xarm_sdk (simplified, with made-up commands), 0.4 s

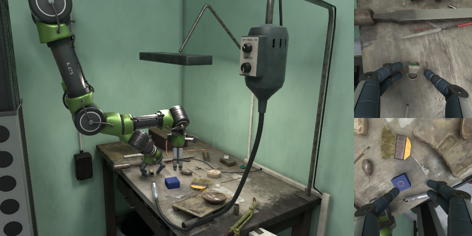R 539 -135 132, 0 0 -100, -38 -93 0, 56, tips 0 -37 146, 12 36 147, -12 36 147. L 477 54 22, 6 45 -89, 99 -15 0, 44, tips 0 31 145, 12 -30 147, -12 -30 146. Base. Camera 83 -1252 645, 36 90 -25, 93 -37 1
right.set_servo_cartesian([538.9, -134.8, 132.4, -179.9, 0.2, -22.2])
right.set_gripper_position(378)
right.move_thumb(0.0, -36.9, 145.7)
right.move_index(11.5, 36.4, 146.7)
right.move_middle(-11.5, 36.2, 146.9)
left.set_servo_cartesian([477.4, 54.0, 22.0, -179.8, -27.0, 81.4])
left.set_gripper_position(296)
left.move_thumb(0.0, 31.2, 145.4)
left.move_index(11.5, -29.7, 146.8)
left.move_middle(-11.5, -30.1, 146.5)
base.move(0.0, 0.0, 0.0)

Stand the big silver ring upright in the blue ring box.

right.set_servo_cartesian([539.2, -134.4, 132.4, -180.0, 0.3, -22.3])
right.move_thumb(0.0, -37.1, 146.1)
right.move_index(11.5, 36.5, 147.0)
right.move_middle(-11.5, 36.4, 146.9)
left.set_servo_cartesian([477.1, 57.5, 20.4, -179.9, -27.0, 81.4])
left.set_gripper_position(190)
left.move_thumb(0.0, 22.3, 145.4)
left.move_index(11.5, -21.0, 146.8)
left.move_middle(-11.5, -23.1, 146.4)
base.move(0.0, 0.1, 0.0)
